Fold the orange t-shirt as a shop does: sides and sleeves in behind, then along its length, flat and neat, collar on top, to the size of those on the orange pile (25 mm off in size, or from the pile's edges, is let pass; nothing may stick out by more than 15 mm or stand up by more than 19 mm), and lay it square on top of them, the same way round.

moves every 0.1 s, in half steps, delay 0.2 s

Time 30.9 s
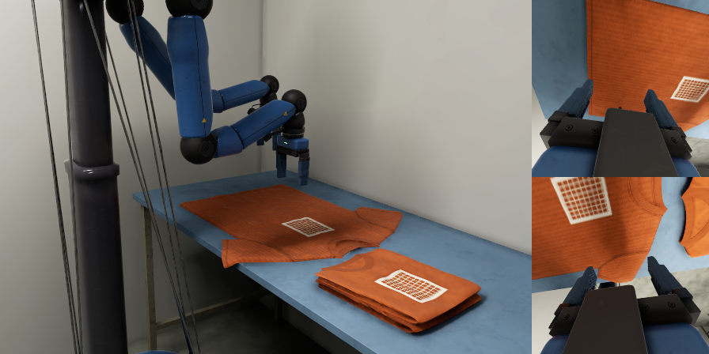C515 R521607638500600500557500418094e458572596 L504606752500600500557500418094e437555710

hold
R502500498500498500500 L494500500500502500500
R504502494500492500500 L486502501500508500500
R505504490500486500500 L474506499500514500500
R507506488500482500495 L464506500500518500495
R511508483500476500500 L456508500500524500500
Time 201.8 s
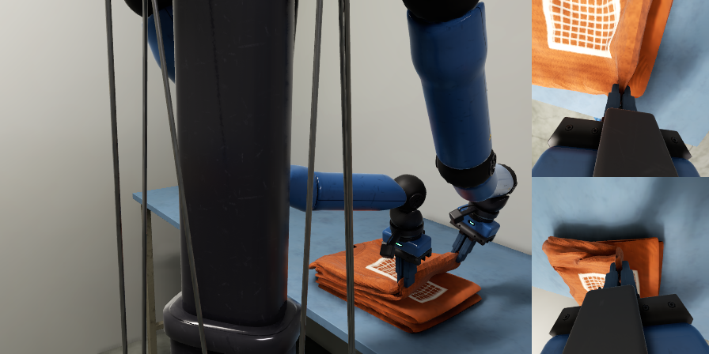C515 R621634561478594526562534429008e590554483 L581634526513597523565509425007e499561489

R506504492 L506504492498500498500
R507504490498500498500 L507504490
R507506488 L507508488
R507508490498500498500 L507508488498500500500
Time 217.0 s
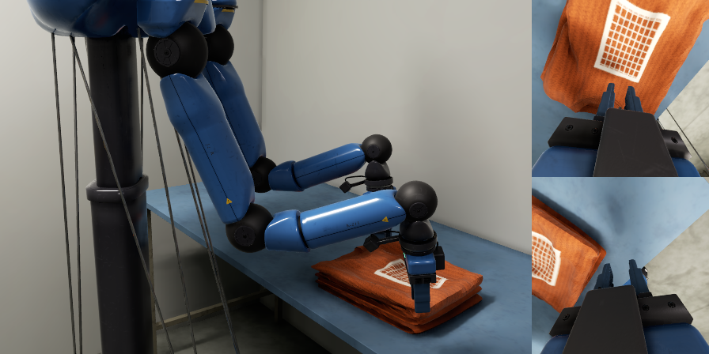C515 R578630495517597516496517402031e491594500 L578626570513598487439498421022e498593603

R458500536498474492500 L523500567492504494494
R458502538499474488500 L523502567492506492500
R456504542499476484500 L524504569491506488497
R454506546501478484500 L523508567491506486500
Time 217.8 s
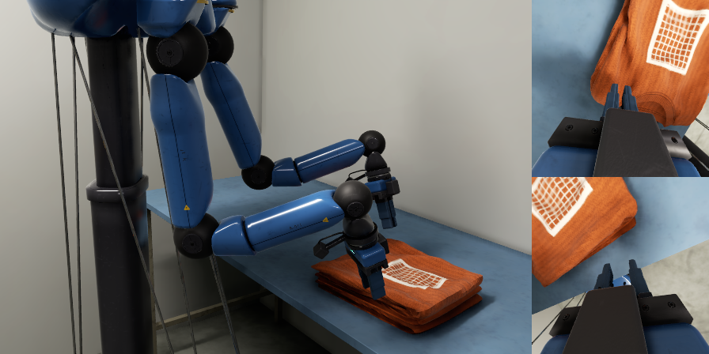C515 R558633514530593523534512407031e463600506 L589629600525593472432496427010e497594615

R453520552501480484500 L517524555493504488497
R453520554501482484500 L517526555492504490500
R455520554503482486500 L515526553492506490500
R455520554503480486500 L513528549493506488500
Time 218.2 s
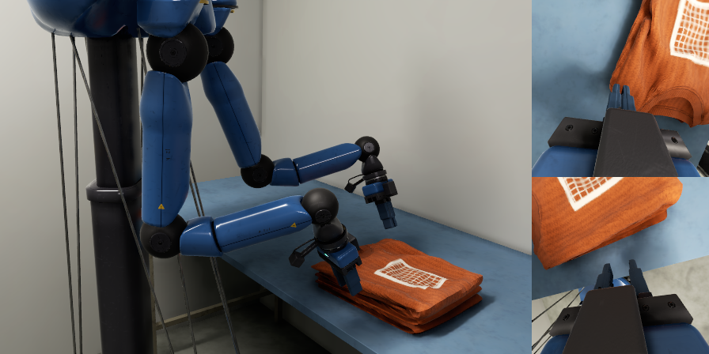C515 R547637526537588529550507413031e446599506 L593634613531588465429497430005e497594620

R457520554501482486500 L512528547494504490495
R460518548501484488500 L510524542496504492500
R468516540502486492500 L508520534496504492500
R476512531502490494500 L505516526496502494500
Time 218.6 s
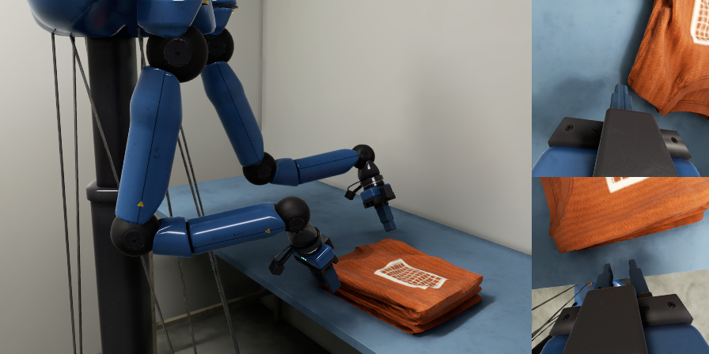C515 R538642538542584535562502421031e435596501 L595640623535584459425499433000e498593624

R483508523502494494500 L503510518498500496500
R491504510 L502504508
hold
hold
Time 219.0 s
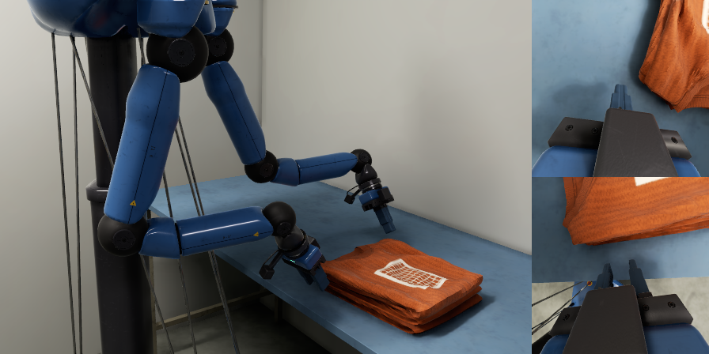C515 R534644543543582538566500425031e431595498 L596643627538582457425500434000e499593626

hold
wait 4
R500502502498500502500 L502504496502500502500
R500504506494500504504 L506510492
R503508510492498508500 L507514488504500504500
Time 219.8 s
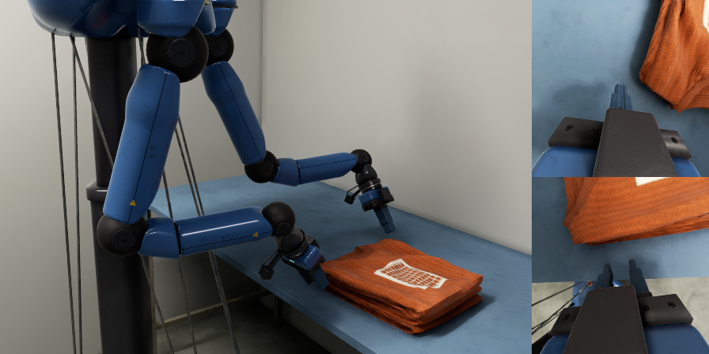C515 R534644543543582538566500425031e432595498 L596643627538582457425500434000e499593626

R503510514493500510511 L509516482506502506500
R505512518491500512500 L513518477508502508500
R505512522487500515504 L515520473508500508500
R507512524487500515500 L515520471508500508500
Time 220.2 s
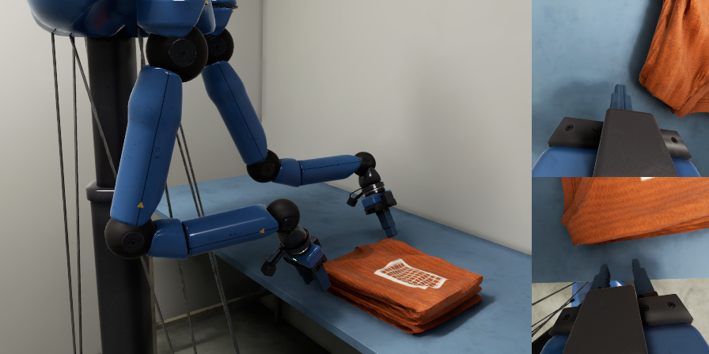C515 R534646546538587533566500425042e439597498 L598646624534585460424500435000e502591624

R507510522487500515500 L515518473508500508500
R509510522487500517500 L513514473508500508500
R509508522487500517503 L511512473508500506500
R509506518487498515500 L509510476508500506500
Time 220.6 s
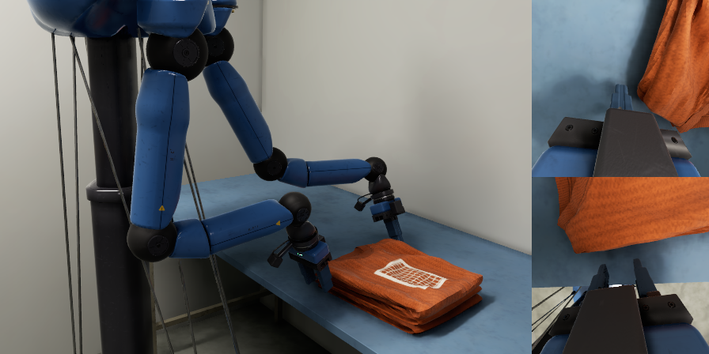C515 R536648551527593523566500425046e450599502 L601651618529589466424499435000e507589622

R509506514491498510500 L507506480506500506500
R507504512492500508500 L505502486504500504500
R504500508494500506500 L503502488502500502500
R502498504
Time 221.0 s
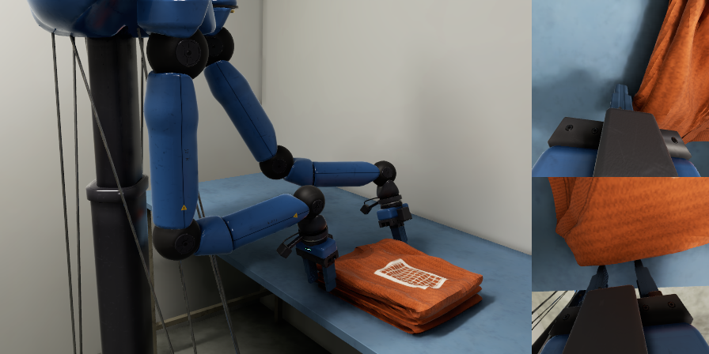C515 R538650554517597515566500425049e459600506 L604653613525592471424500435000e510588620

R500500502
hold
hold
hold
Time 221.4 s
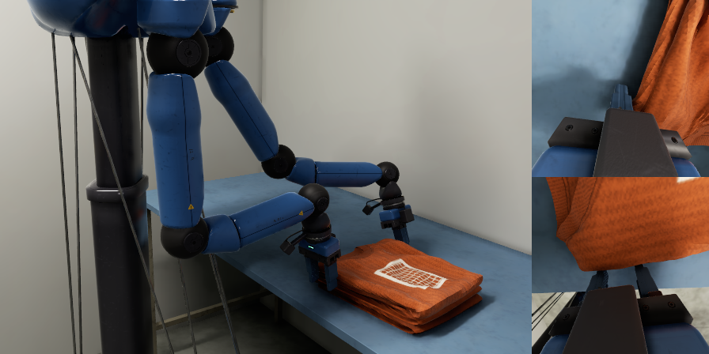C515 R538650555515598514566500425049e461600507 L604653612525593471424500435000e511588619

L498500498
L496500498
L494500496
L494500494
L492498494
L490498495
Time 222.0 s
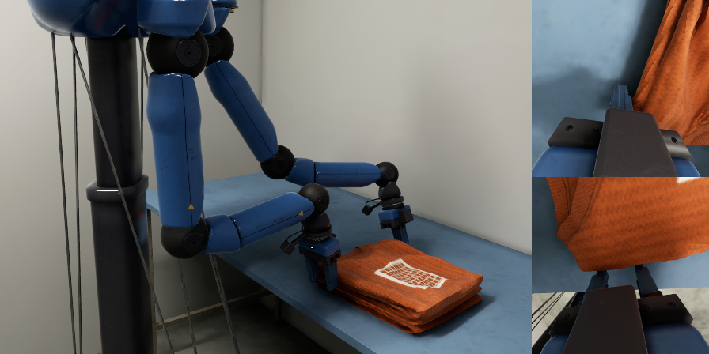C515 R538650555516598514566500425049e461600507 L603653611525593471424500435000e509588619

L490496493502498500500
L492496492
L492494494
L492492496
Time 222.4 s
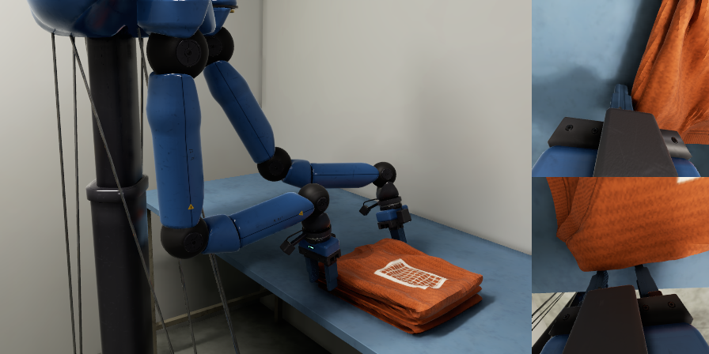C515 R538650555516598514566500425049e460600507 L601652610525593472425500434000e507590618

L492490496
L494490496
L494492496
L492492496
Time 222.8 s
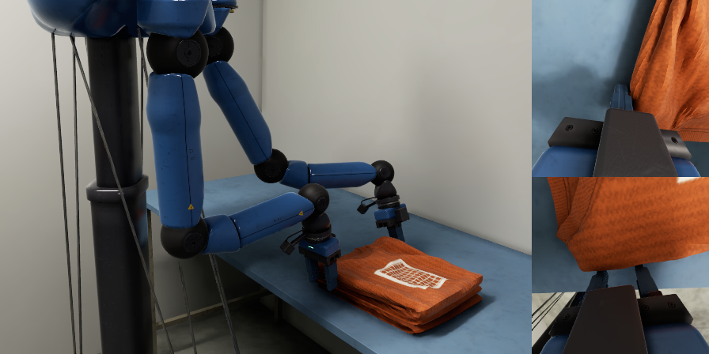C515 R538650555516598514566500425049e460600507 L599651609525593472425500434000e505591618

L492492494
L492492494
L492496494
L494496494
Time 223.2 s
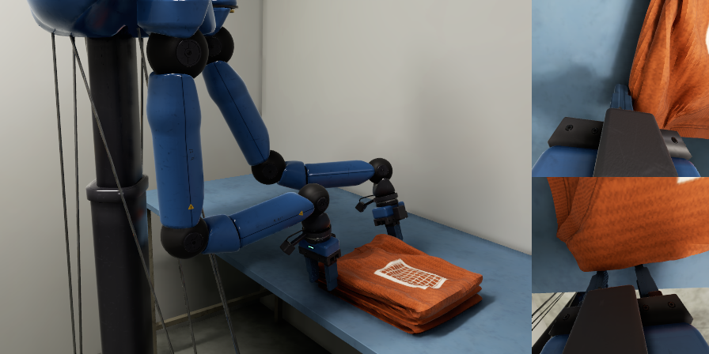C515 R538650555516598514566500425049e460600507 L598649608525593472425500434000e503592617

L496498496
L496498498
L498498498
hold
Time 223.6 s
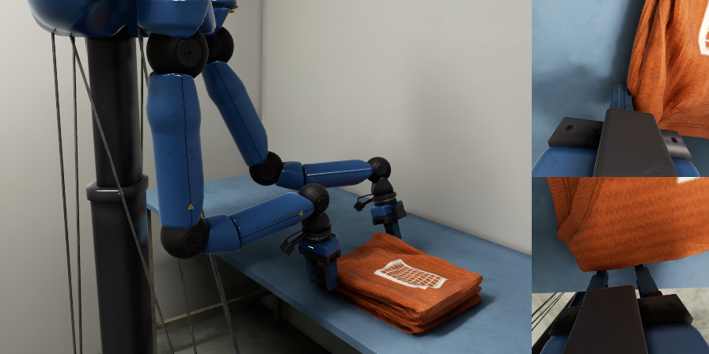C515 R538650555516598514566500425049e460600507 L596648607525593472425500434000e502592617

hold
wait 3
R494492496 L502500502
R490484493 L508498506
R488472493502502498500 L513498511498500500500
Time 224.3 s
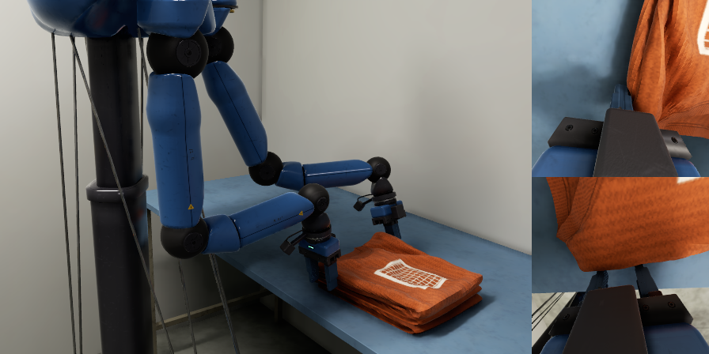C515 R538650555516598514566500425049e460600507 L596648607525593472425500434000e502592617

R490462497504502496497 L517498517
R498452506504500496500 L521494525496500496500
R507448518504500496500 L522492531494500494500
R516454535 L516492533494500494500
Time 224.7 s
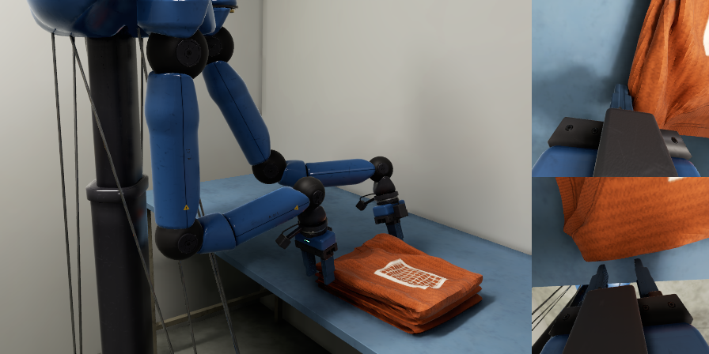C515 R536643554518597515566500425049e458600505 L600648610525592471425500434000e506590619

R522464547502500498496 L510490534494500494500
R525470551502500498500 L506492534494500494500
R527474551504500498500 L504492532494500494500
R529480553504500498500 L500492530494500494500
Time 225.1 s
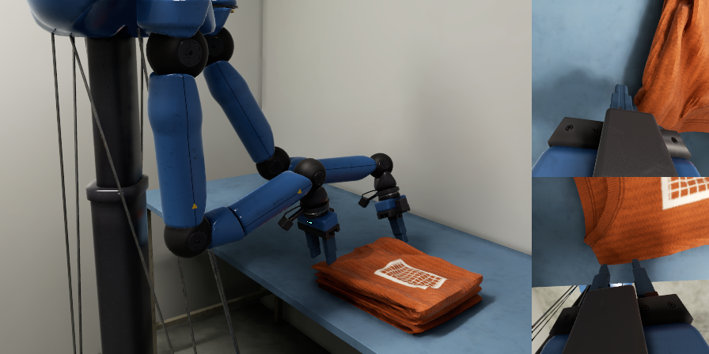C515 R540633562520596517566500425042e465599510 L603646617529590466425500434000e507589622

R531486553502500498496 L499492526494500494500
R535492552502500498500 L497494522494500494500
R537498552502500498500 L497494522494500494500
R539500550502500496500 L497494518494500494500
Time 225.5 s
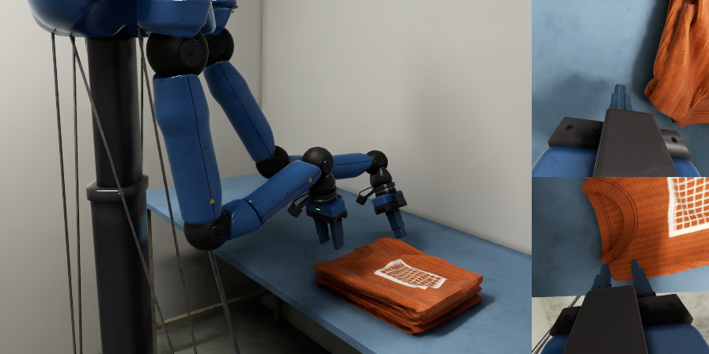C515 R547630574522596519566500424038e475598518 L603644623533586462425500434000e506589625

R540500548504500496500 L497494518494500494500
R540502548 L497494516494500494500
R540502548502500498497 L497494514496500496500
R542504546502500498500 L495496512496500496500
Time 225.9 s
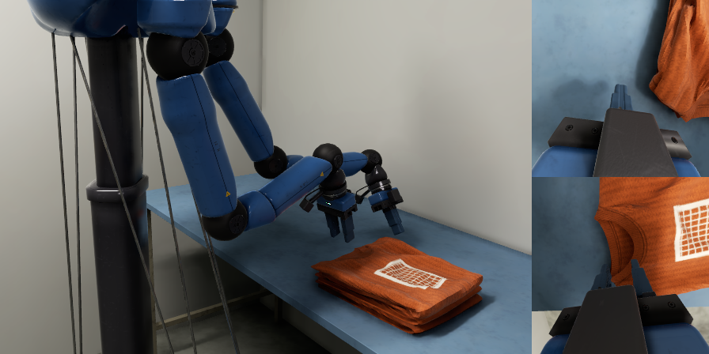C515 R556630585524595521565500424038e483595526 L602643628537583458425500434000e505590627

R542506544502500498500 L495496510494500496500
R536506540502500498500 L497496510496500496500
R530504533502500498500 L498496508498500496500
R523502523 L496498506498500498500
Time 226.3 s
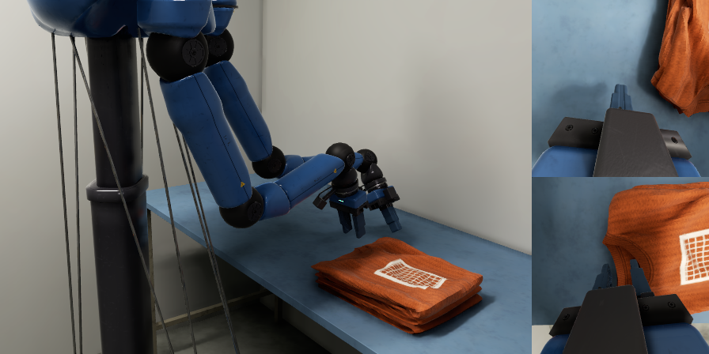C515 R565631596525595521565500424035e491590533 L601642630539580455425499434000e504590629

R517502517 L496498502498500498500
L498498500
hold
hold
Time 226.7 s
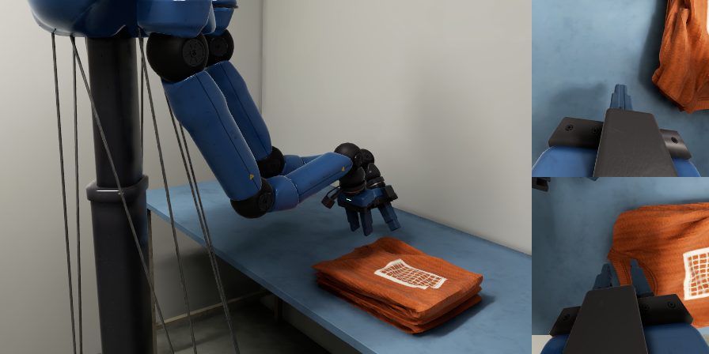C515 R570632601525594522565500424035e494587536 L601642631541579453425500434000e503590629

R500500500
L500500500
R502502502
R504506502
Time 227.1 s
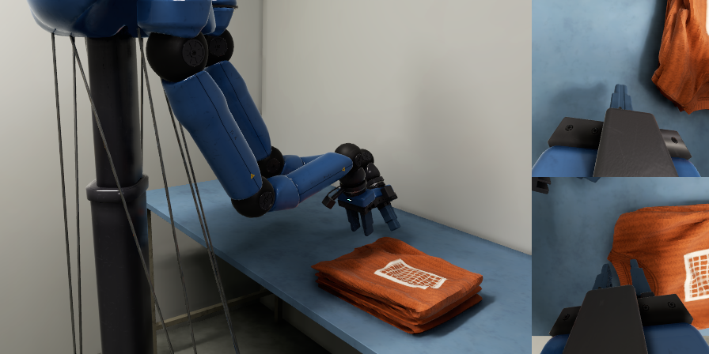C515 R570632601525594522565500424035e494587536 L601642632541579453425500434000e503590629

R508510504498500502500
R510516507
R514522509498500504497
R516528509496500504500
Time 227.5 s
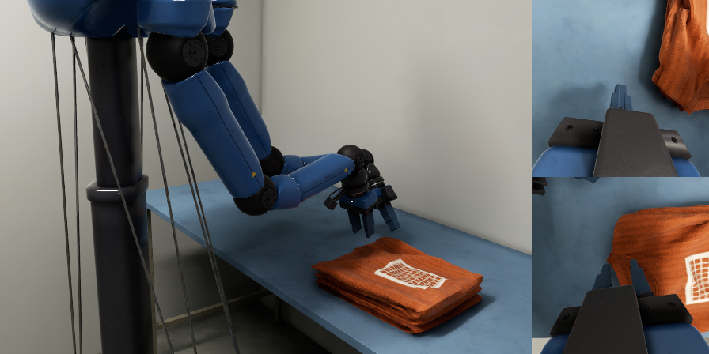C515 R571635602524595521565500424035e496586538 L601642632541579453425500434000e503590629

R516530509494498504500
R514532509494498506500
R512532507496500506500
R508528504496500504500
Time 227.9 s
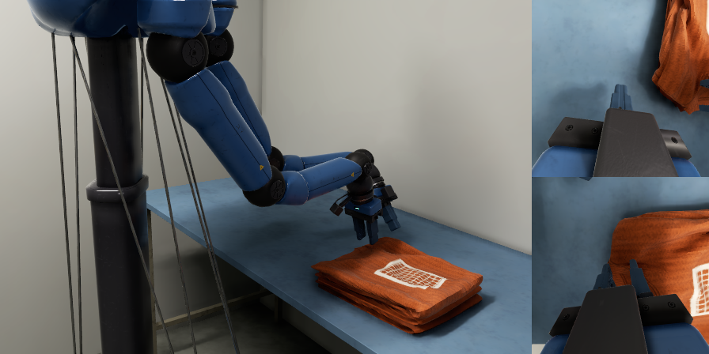C515 R575642604520596518566500425032e502581542 L601642632541579453425500434000e503590629

R504522502496500502500
R502516502498500502500
R500510500
R500504500500500500497
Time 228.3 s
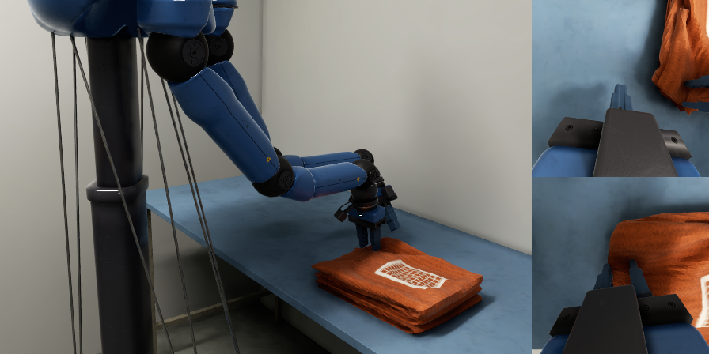C515 R576647605517597515566500425032e506577545 L601642632541579453425500434000e503590629

R500502500500500500496
R500500500500500500509
hold
hold
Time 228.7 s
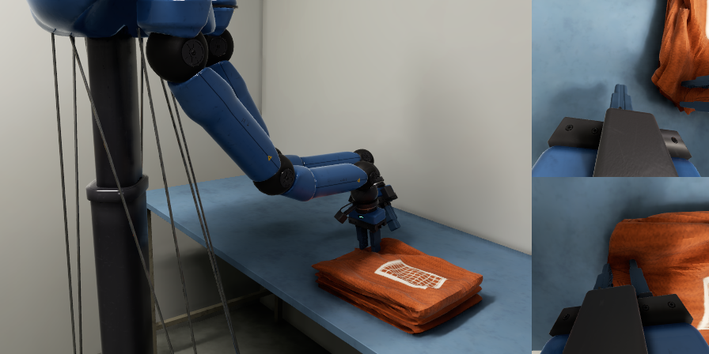C515 R577647605517597515566500425028e506577545 L601642632541579453425500434000e503590629

hold
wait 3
R500502500
hold
R500502500
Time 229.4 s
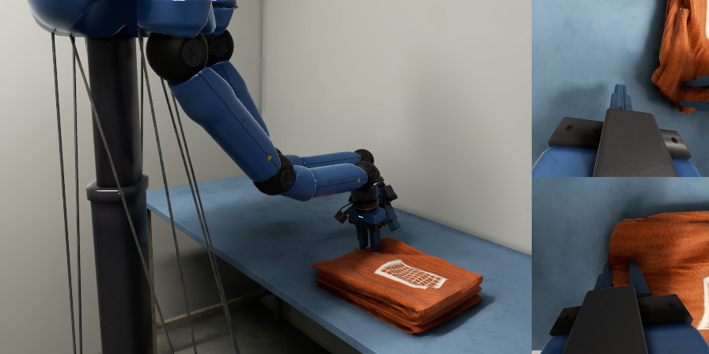C515 R576648605517597515566500425031e506577545 L601642632541579453425500434000e503590629

R500502500
R500502502
R500502502
R500502500
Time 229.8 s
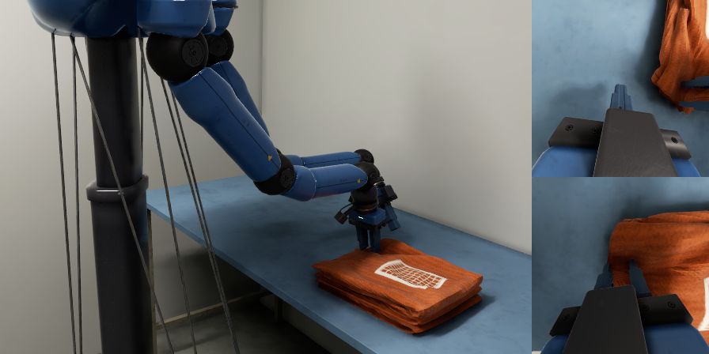C515 R577648605517597515566500425031e506577545 L601642632541579453425500434000e503590629

R500504500
R500504500500500500497
hold
R502502498500500500494
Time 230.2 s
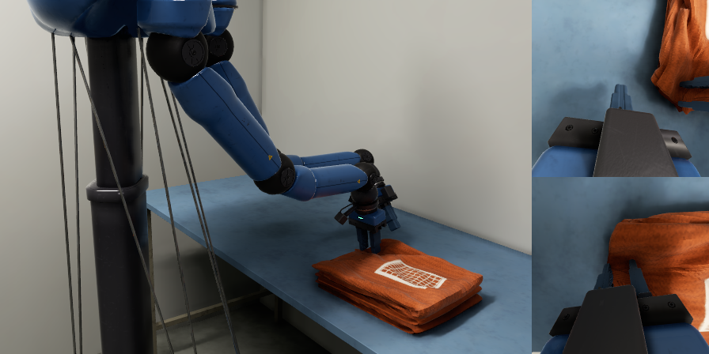C515 R577649605517597515566500425031e506577545 L601642632541579453425500434000e503590629

hold
R502502498500500500490
R502504498
R502502498500500500497
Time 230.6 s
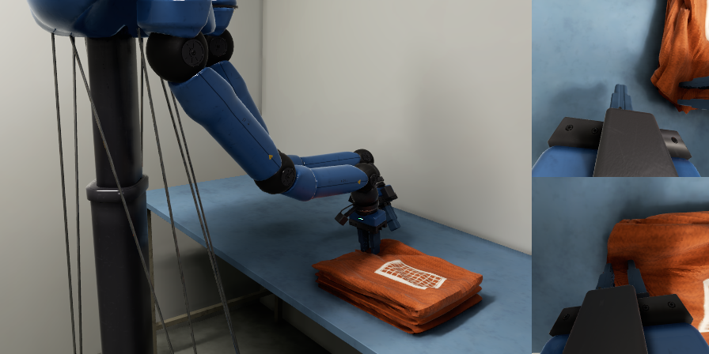C515 R577649604517597515566500425021e506576545 L601642632541579453425500434000e503590629

R502502498
R504502498500500500497
hold
R502502498502500500497
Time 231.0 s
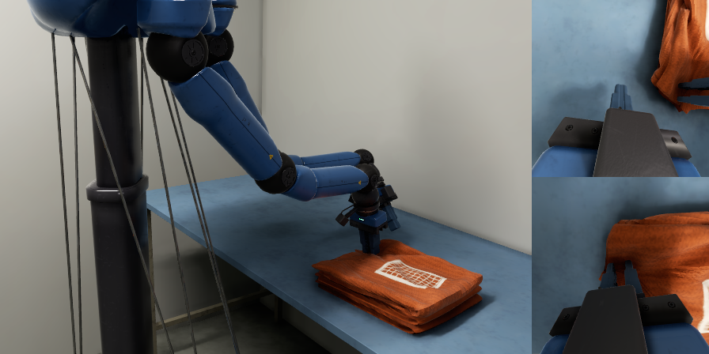C515 R577650604517597515566500425016e507576545 L601642632541579453425500434000e503590629

R502504498
R502504498500500500497
R502502498
R502502498500500500497
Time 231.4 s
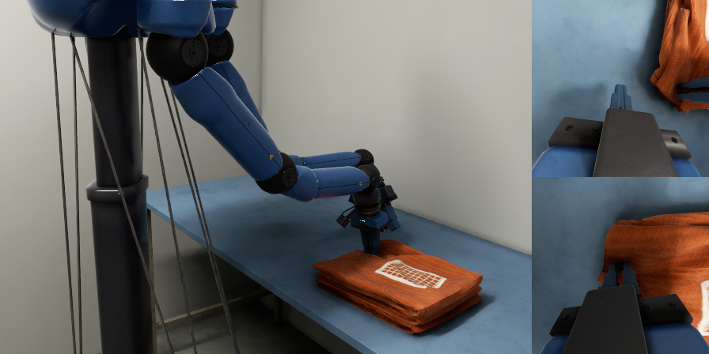C515 R578650604517597515566500425010e507576545 L601642632541579453425500434000e503590629

R502502498
R502502498
R502502498
R504504500500500500495
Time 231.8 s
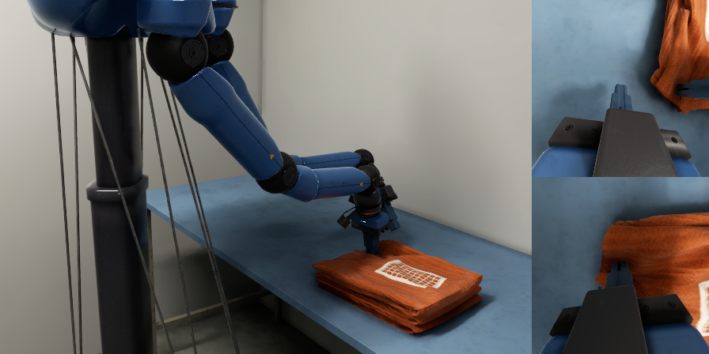C515 R578650603517597515566500425003e507576545 L601642632541579453425500434000e503590629

R504502500
R502500498
hold
hold
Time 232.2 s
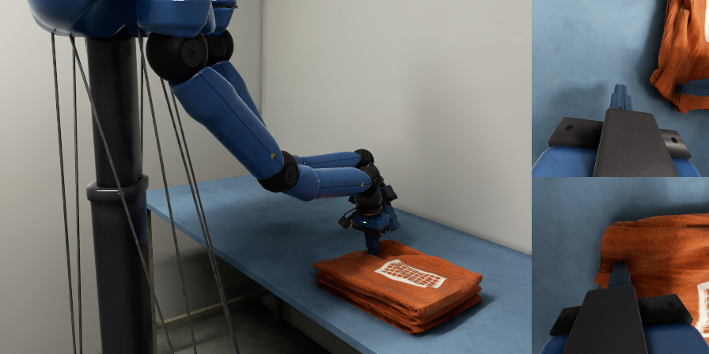C515 R579651603517597515566500425000e508576545 L601642632541579453425500434000e503590629

hold
R500496500
R500492500498500500510
R500488500496500500507
R498482500494500500511
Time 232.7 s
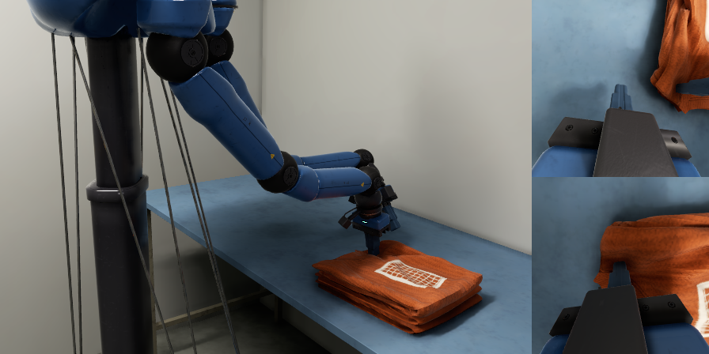C515 R579650602517597515566500425000e508576545 L601642632541579453425500434000e503590629

R496478500490500501500
R492478502488500499514
R486486507486500499500
R482498507484502497517
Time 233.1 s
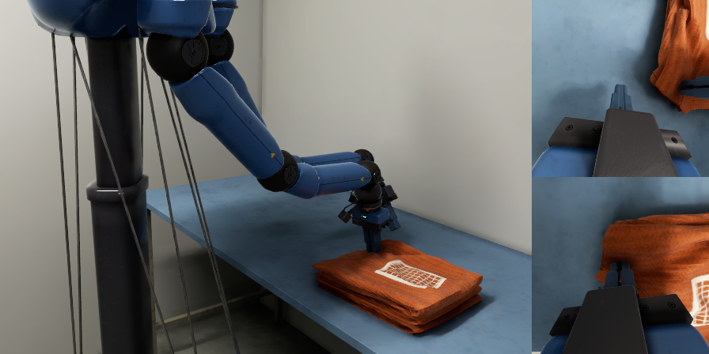C515 R579646603517598509566495425012e508575547 L601642632541579453425500434000e503590629

R482502507484502497500
R482504507486500497500
R490508503
R496516498
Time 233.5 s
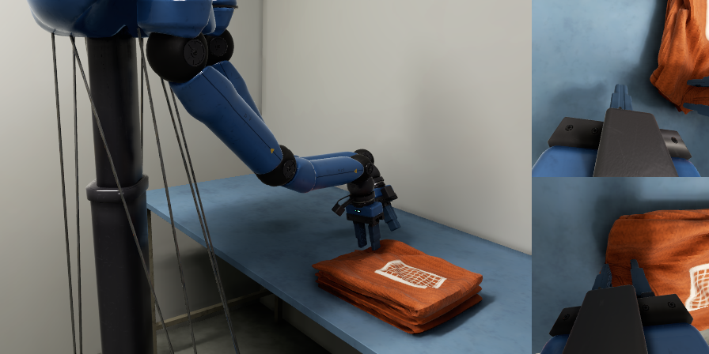C515 R575645604520598497565485426036e506572552 L601642632541579453425500434000e503590629

R500514498
R500510500
R500504500
hold
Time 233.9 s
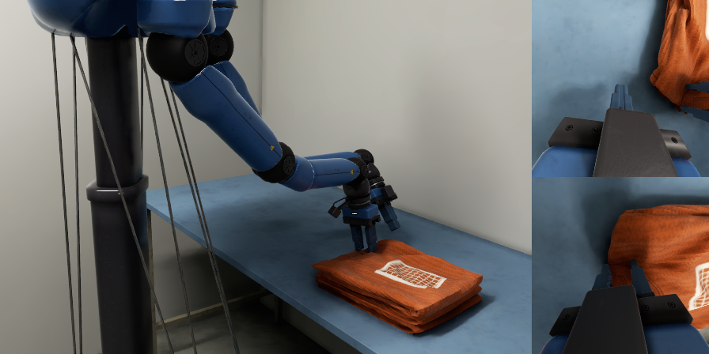C515 R574648604520598496565483426036e507572553 L601642632541579453425500434000e503590629

hold
hold
R500502500
R500506500
R502506500
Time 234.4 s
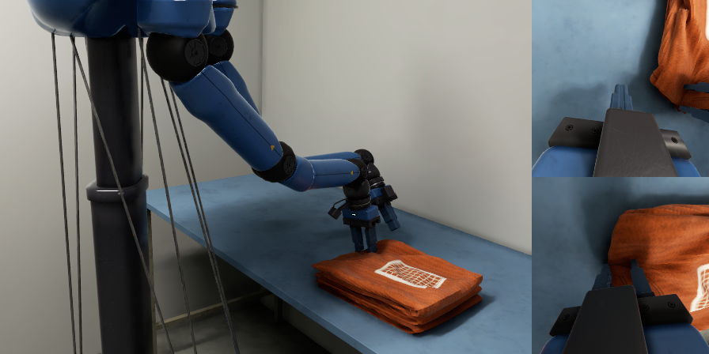C515 R574649604520598496565483426036e507571553 L601642632541579453425500434000e503590629

R502504500
R500504498
hold
R500504500
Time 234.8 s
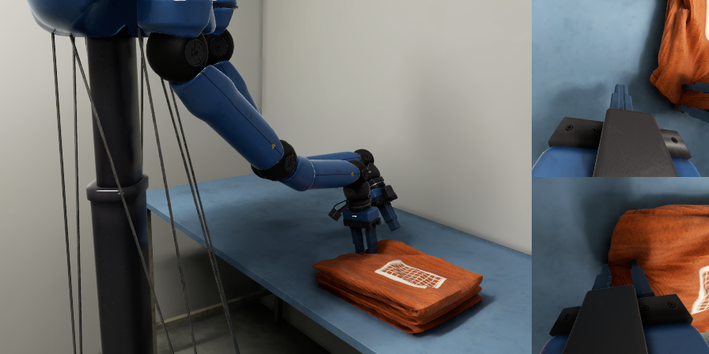C515 R574650604520598496565483426036e507571553 L601642632541579453425500434000e503590629

hold
R500502500
R500504498
R500504498
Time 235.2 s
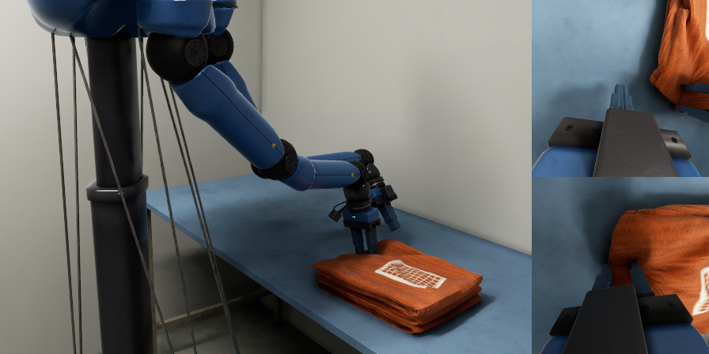C515 R574650604520598496565483426036e508570553 L601642632541579453425500434000e503590629

R500504500
hold
R502502500
hold
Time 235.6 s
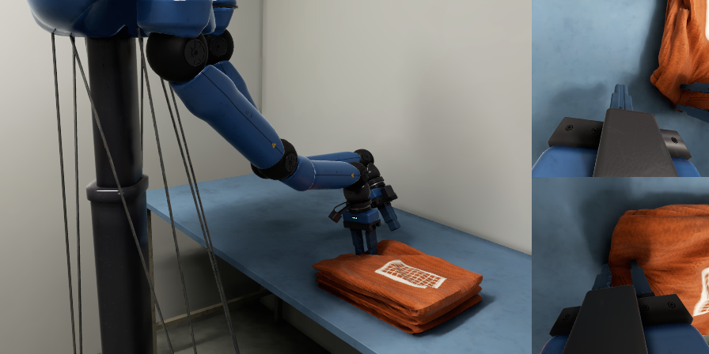C515 R574651604520598496565483426036e508570553 L601642632541579453425500434000e503590629

R500502498
hold
hold
hold
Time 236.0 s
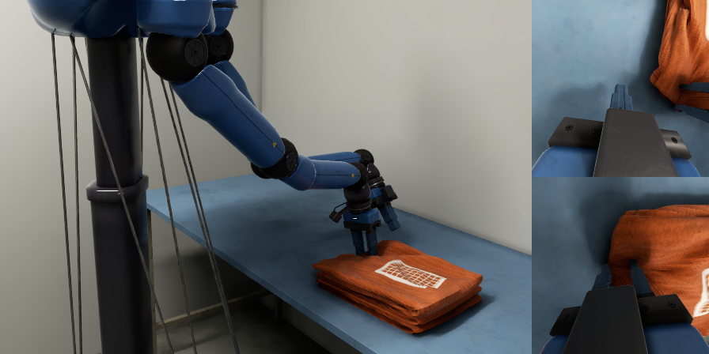C515 R574651604520598496565483426036e508570553 L601642632541579453425500434000e503590629

R500502500
hold
R500504500
hold
R502504500500500500497
hold
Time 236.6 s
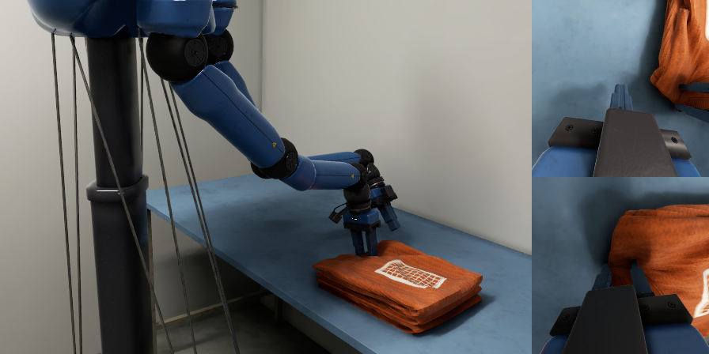C515 R574652604520598496565483426036e508570554 L601642632541579453425500434000e503590629

R502502498500500500504
R502504496
R504504496500500500492
hold
